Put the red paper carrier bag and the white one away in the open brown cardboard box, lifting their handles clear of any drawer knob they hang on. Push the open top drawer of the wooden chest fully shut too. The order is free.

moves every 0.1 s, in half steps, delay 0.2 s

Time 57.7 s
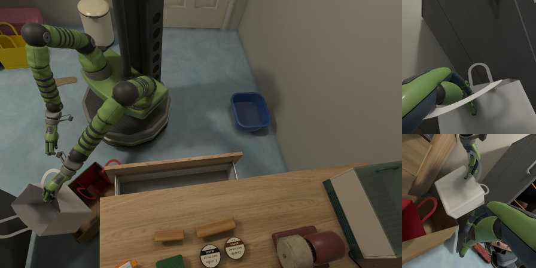C560 R352838387490593464500464407032t515517647i523564644m506564644e355707466 L379809317473589464542544579000t515468646i524454644m507454644e460706400

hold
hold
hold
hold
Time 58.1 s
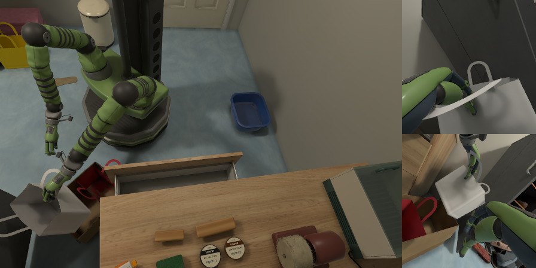C560 R352838387490593464500464407032t515517647i523564644m506564644e355707466 L379809317473589464542544579000t515468646i524454644m507454644e460706400

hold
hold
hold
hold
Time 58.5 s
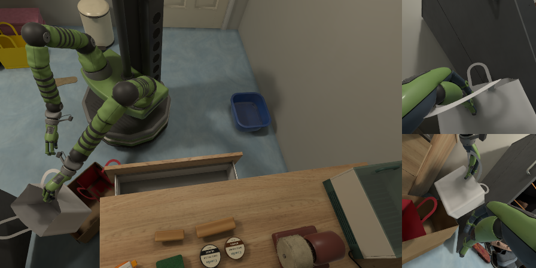C560 R352838387490593464500464407032t515517647i523564644m506564644e355707466 L379809317473589464542544579000t515468646i524454644m507454644e460706400

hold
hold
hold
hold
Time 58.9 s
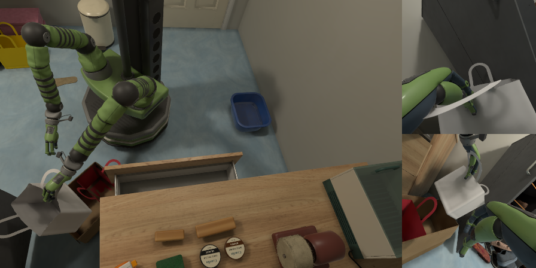C560 R352838387490593464500464407032t515517647i523564644m506564644e355707466 L379809317473589464542544579000t515468646i524454644m507454644e460706400

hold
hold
L500500502
L500522508
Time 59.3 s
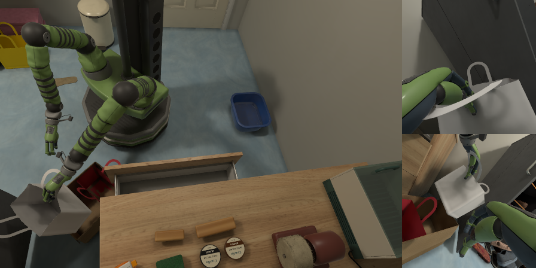C560 R352838387490593464500464407032t515517647i523564644m506564644e355707466 L379809317473589464542544579000t515468646i524454644m507454644e460706400

L500550516
L501586519
L504610517
L507626514500500502500
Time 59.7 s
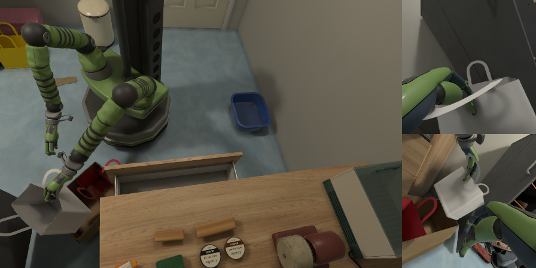C560 R352838387490593464500464407032t515517647i523564644m506564644e355707466 L379814318473589464542544580000t515468646i524454644m507454644e460707399

L512634511501500502500
L514634512
L519634513501500502500
L528632520503500505500
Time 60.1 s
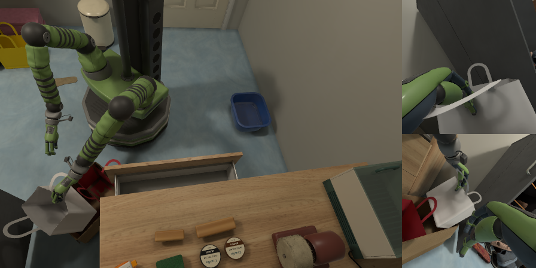C560 R352838387490593464500464407032t515517647i523564644m506564644e355707466 L380834320473589465541544580000t515468646i524454644m507454644e456717390

L537630524504500507500
L541630525504500507500
L539630524504500507500
L532632521504500507500
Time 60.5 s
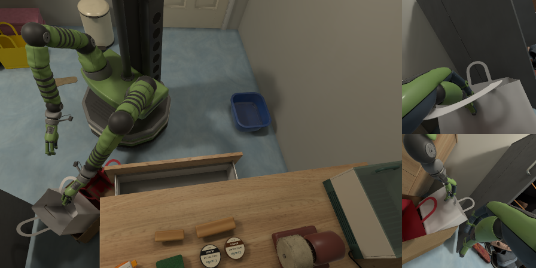C560 R352838387490593464500464407032t515517647i523564644m506564644e355707466 L385855323470589466540544580000t515468646i524454644m507454644e455732381

L528630520e514620460
L530622526503500505500e512612468
L534608537e512598476
L536586546e510578484
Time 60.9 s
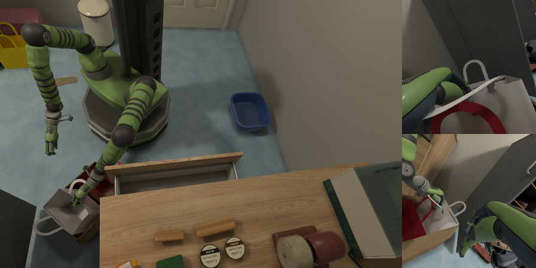C560 R352838387490593464500464407032t515517647i523564644m506564644e355707466 L390877326467589468539543581000t515468646i524454644m507454644e457750374

L537568549
L534550544
L527538538
L516522525
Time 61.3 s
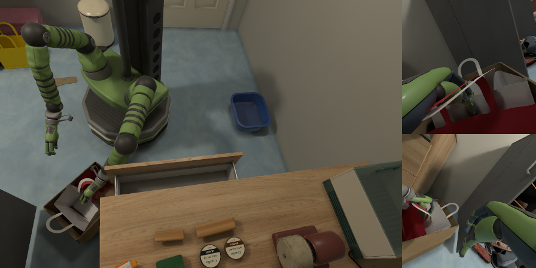C560 R353838387490593464500464407032t515517647i523564644m506564644e355707466 L396891333466589469538543582000t515468646i524454644m507454644e459763371

hold
hold
hold
hold
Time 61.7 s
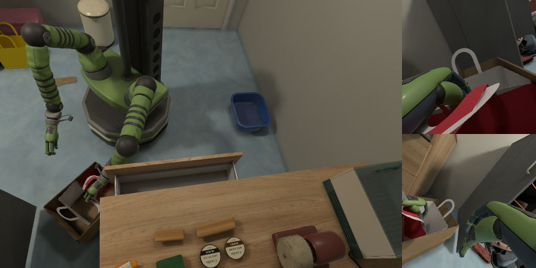C560 R352838387490593464500464407032t515517647i523564644m506564644e355707466 L398895337466589469538543582000t515468646i524454644m507454644e460768370

Li499502499m499500500
Lt500502500i499496499m500495500
Lt500510501i500487500m500487500
Lt500515501i500483500m500484500
Lt500512500m500488500
hold
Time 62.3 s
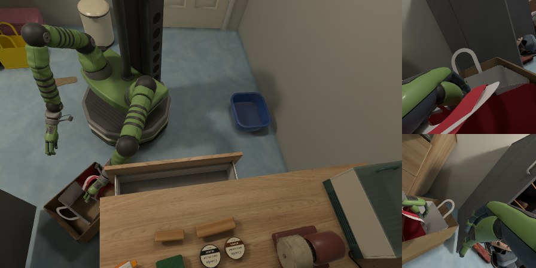C560 R352838387490593464500464407032t515517647i523564644m506564644e355707466 L398895337466589469538543582014t515474647i523445644m506444644e460768370

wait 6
L500492500
L498470500
L497444497
L494416492
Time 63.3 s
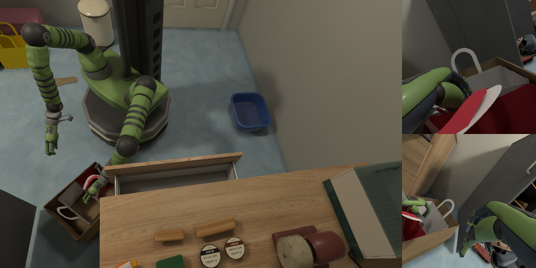C560 R352838387490593464500464407032t515517647i523564644m506564644e355707466 L398895337466589469538543582031t515482647i523436644m506436644e460768370

L491398487
L483388479
L474386471
L471386462
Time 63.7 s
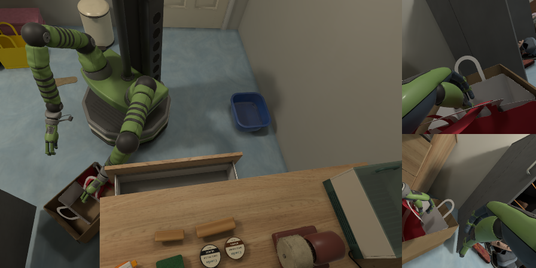C560 R353838387490593464500464407032t515517647i523564644m506564644e355707466 L398884336466589469538543582031t515482647i523436644m506436644e461758371

L467388459
L469388459
L472392464
L478402474
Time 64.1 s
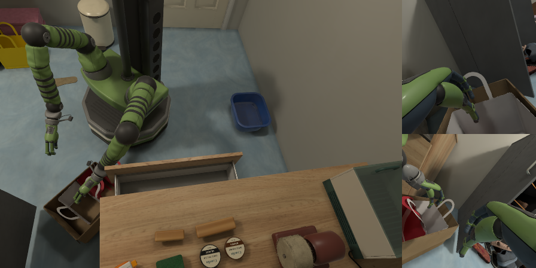C560 R352838387490593464500464407032t515517647i523564644m506564644e355707466 L393866330466589469538543582031t515482647i523436644m506436644e462742376

L484420481
L490446489
hold
hold
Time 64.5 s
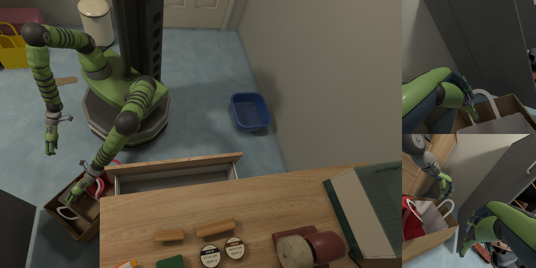C560 R353838387490593464500464407032t515517647i523564644m506564644e355707466 L389851325466589469538543582031t515482647i523436644m506436644e462730381

hold
hold
L515480514497490497500t500499500i500501500m500501500
L532460527491478496500t500495500i500505500m500505500
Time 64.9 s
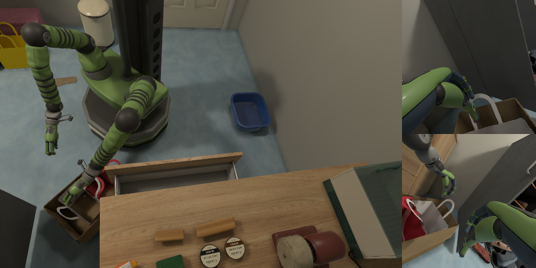C560 R352838387490593464500464407032t515517647i523564644m506564644e355707466 L389848324466589469538543582031t515482647i523436644m506436644e463728382

L547440541485466494500
L558432548482460491500t500495500i500505500m500505500
L563426551482456491500t500495500i500505500m500505500
L565424552480456489500t500495500i500505500m500505500
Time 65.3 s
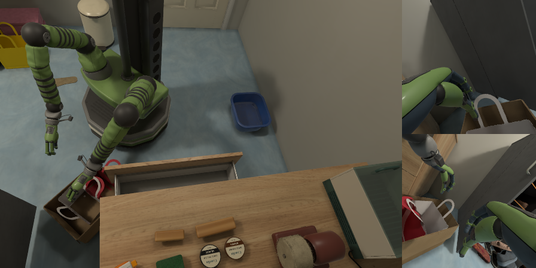C560 R352838387490593464500464407032t515517647i523564644m506564644e355707466 L394842328472588461529546584022t515478647i523440644m506440644e461723386

L567424552480454489500t500495500i500505500m500505500e487450544
L567424552480454489500t500496500i500505500m500505500
L567424552480454491500t500496500i500505500m500505500
L565422552480454491500t500496499i500505500m500505500
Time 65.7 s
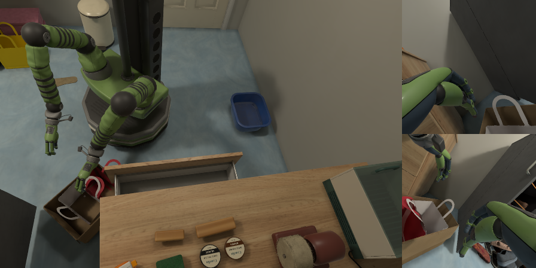C560 R352838387490593464500464407032t515517647i523564644m506564644e355707466 L405830335487584447511554583010t515472647i523447644m506446644e458713393

L565424552480454489500i500506500m500505500
L563424551480454489500t500496499m500505500
L563424551480454489500t500495500
L563424551480454491500i499503499m500501499
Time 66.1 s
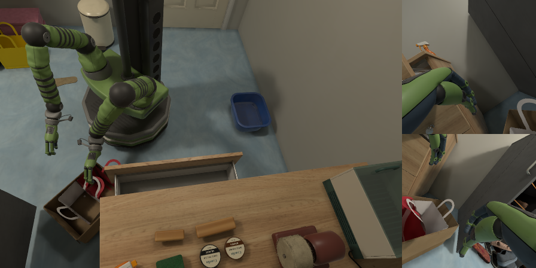C560 R352838387490593464500464407032t515517647i523564644m506564644e355707466 L417818342505578437494563578000t515467646i524454644m506453644e457707400

L564424549480454491500t500496500i499504499m500501499
L562424547480454491500
L563424545480454491500
L565424543480454491500i499503498
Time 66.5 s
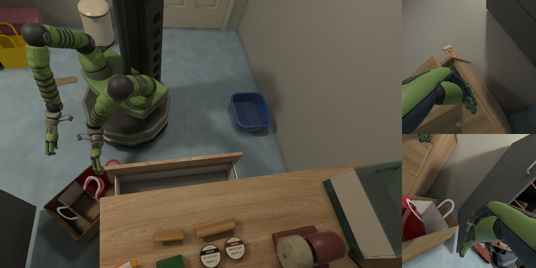C560 R352838387490593464500464407032t515517647i523564644m506564644e355707466 L428805350525570433479571567000t515465646i523455644m506455644e455702405

L565424543482454491500e486474538
L566424540482454489500e479468548
L564426533482454491500e476468554
L562432518482458491500e477474550
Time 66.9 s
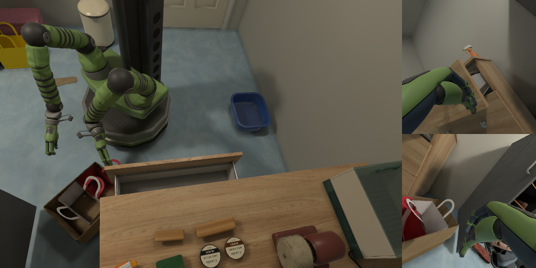C560 R352838387490593464500464407032t515517647i523564644m506564644e355707466 L439793357544561435468579553000t515465646i523455644m506455644e455698410

L550452484487470495500e478482538
L535472453e478490523
L520488454e481498512
L510494469
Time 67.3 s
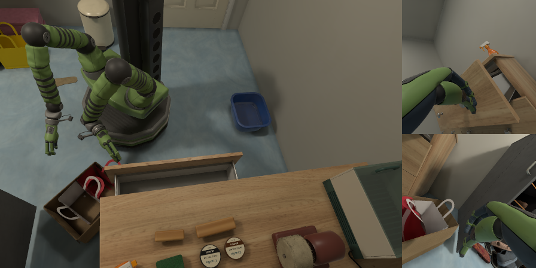C560 R352838387490593464500464407032t515517647i523564644m506564644e355707466 L449783358560554441462584538000t515465646i523455644m506455644e452694418

hold
hold
hold
hold
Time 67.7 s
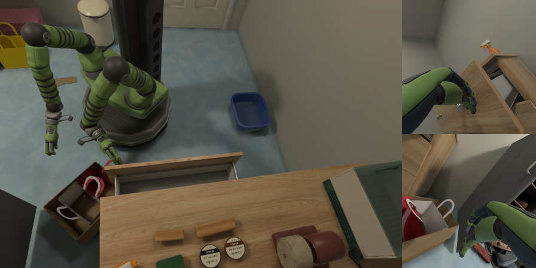C560 R352838387490593464500464407032t515517647i523564644m506564644e355707466 L451782353561553442462585537000t515465646i523455644m506455644e450693419

L503498486
L505498472
L507498465
L508498467
L507498473
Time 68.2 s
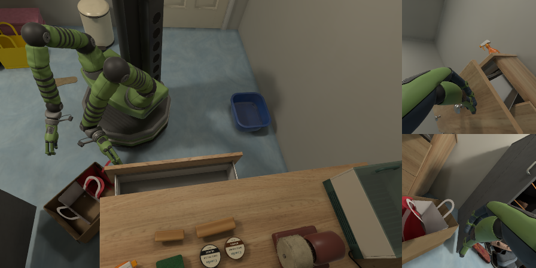C560 R352838387490593464500464407032t515517647i523564644m506564644e355707466 L452782350561553441462585537000t515465646i523455644m506455644e450693419

L506498477i499502499
L503498480
L503498482
L503498478i500501500
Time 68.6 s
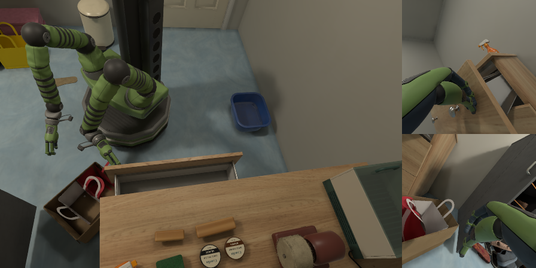C560 R352838387490593464500464407032t515517647i523564644m506564644e355707466 L453782346561553442462585537000t515465646i523456643m506455644e450694418

L505500472t500496500i501499501
L507502465t501495499
L509502457i502496502
L508504451500500500500t501495500
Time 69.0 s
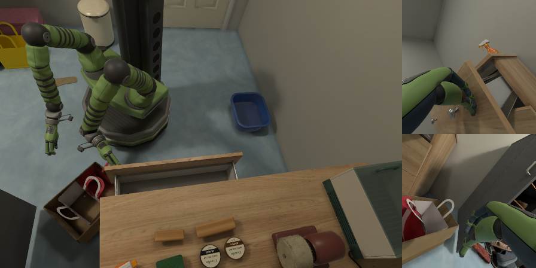C560 R352837387490593464500464407032t515517647i523564644m506564644e355707466 L453782344561553442462585537000t513468646i521460642m506455643e450694417

L510502445i502495502
L511502441t501497500i503495502
L512502437t501496499
L510502435
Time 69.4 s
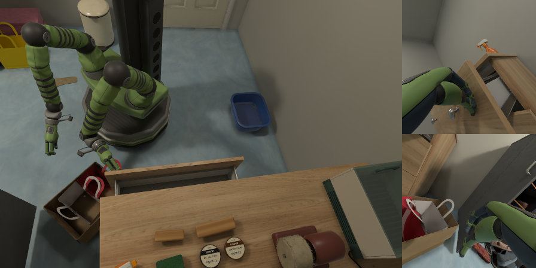C560 R352838387490593464500464407032t515517647i523564644m506564644e355707466 L455782338562553442462585537000t512468646i522460641m506455643e450695415

L511502431t500497499i503494502
L511502431i503493502
L511502431i503493503
L511502433
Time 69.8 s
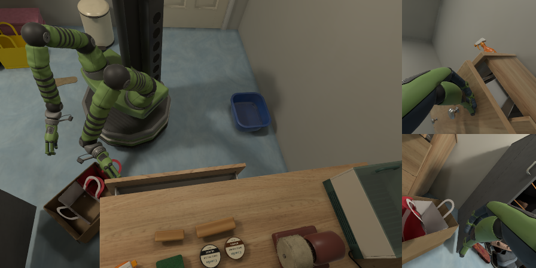C560 R352838387490593464500464407032t515517647i523564644m506564644e355707466 L456782329562553442462585537000t512467646i522461640m506455643e450697413

L510502435t500499499
L509502438i504492503
L509502442
L509502449
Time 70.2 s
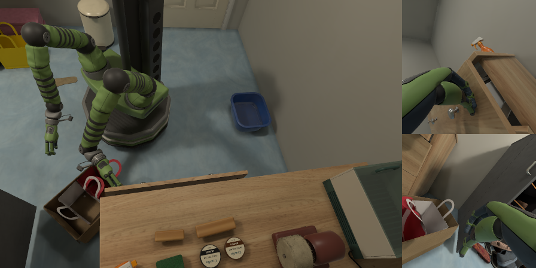C560 R352837387490593464500464407032t515517647i523564644m506564644e355707466 L458782320562553442462585537000t511467646i522461640m506455644e450699410

L506500452i504492504
L507500456t500500499
L506500460
L505502466t499500499
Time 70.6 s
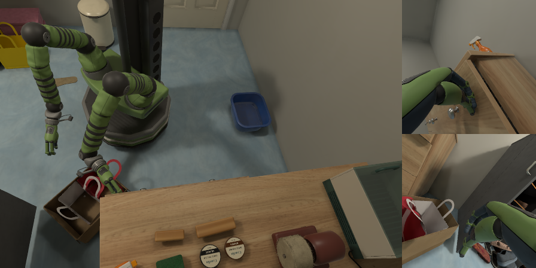C560 R352837387490593464500464407032t515517647i523564644m506564644e355707466 L460782314562553442462585537000t511467646i523461640m506455644e450701407

L504502468i505491504
L503502472
L502502476t499501499
hold
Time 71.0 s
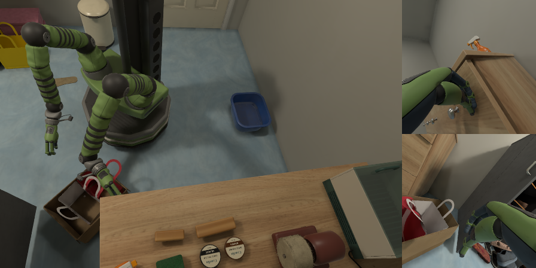C560 R352837387490593464500464407032t515517647i523564644m506564644e355707466 L460782310562553441462585536000t511467645i523461640m506455644e450703406

L500502485
hold
hold
hold
L495496511507500506500i505490504
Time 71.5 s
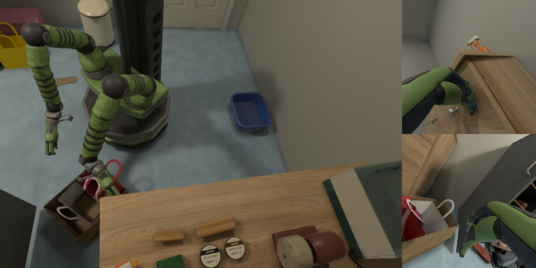C560 R352837387490593464500464407032t515517647i523564644m506564644e355707466 L461782308561553441462585536000t511467645i523461639m506454644e450703405

L490490532512500511500t499511500i506481506m500491501
L487480561518500519500t499530500i507466506m500479501
L485474583523500522500t500540498i503460503m500468500
L486470597526500527500t502530497i500468499
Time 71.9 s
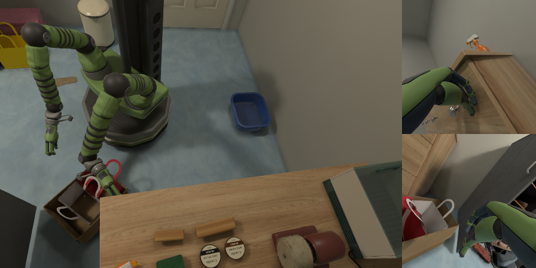C560 R352838387490593464500464407032t515517647i523564644m506564644e355707466 L460782311559557443459582539008t510472646i527449643m506449644e451702406

L482472603528500528500t502514498i498484498m500481499
L484472605528500528500t502503499i496495499
L483474601526500527500t502499500i496500500
L485474591525500525500i497502500
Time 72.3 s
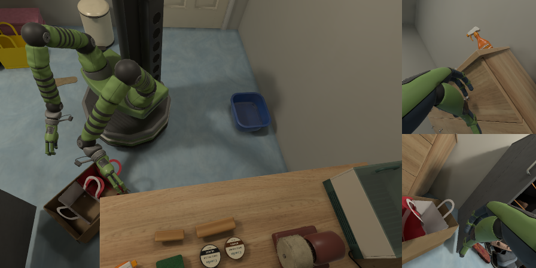C560 R353837387490593464500464407032t515517647i523564644m506564644e355707466 L457778326550572452448570550078t512507644i528411644m506417644e461692417

L487478575520500519500
L492486549513500514500t501499500
L495492528
Li499501500
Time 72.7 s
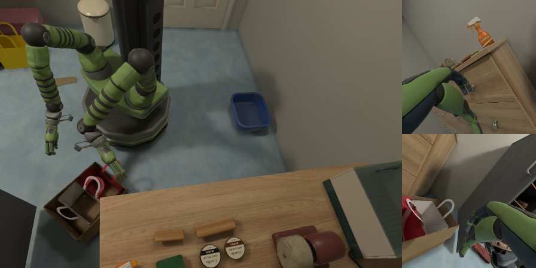C560 R353837387490593464500464407032t515517647i523564644m506564644e355707466 L454776340540583461440556558077t513506644i524413644m506414644e473686428

hold
Lt501500500i499501500
hold
hold
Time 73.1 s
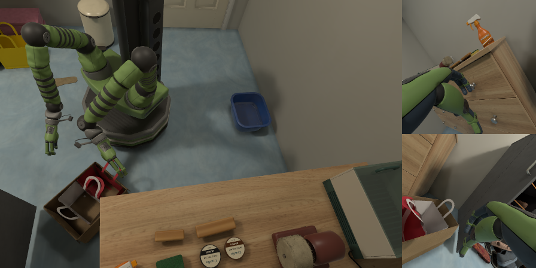C560 R352838387490593464500464407032t515517647i523564644m506564644e355707466 L453775342538585463439553559076t514504644i523414644m506414644e475685430

hold
hold
hold
hold
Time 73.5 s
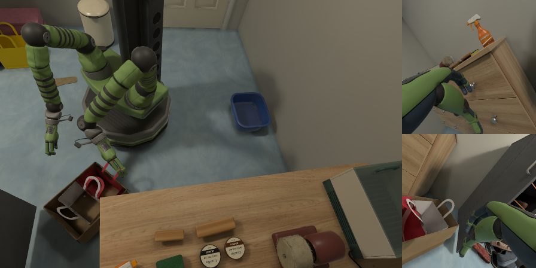C560 R352838387490593464500464407032t515517647i523564644m506564644e355707466 L453775342538585463439553559076t515505644i523414644m506414644e475685430

hold
hold
hold
hold
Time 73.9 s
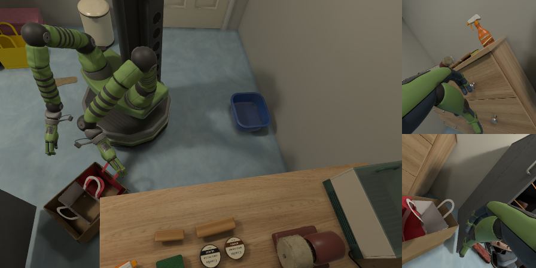C560 R352838387490593464500464407032t515517647i523564644m506564644e355707466 L453775342538585463439553559076t515505644i523414644m506414644e475685430

done
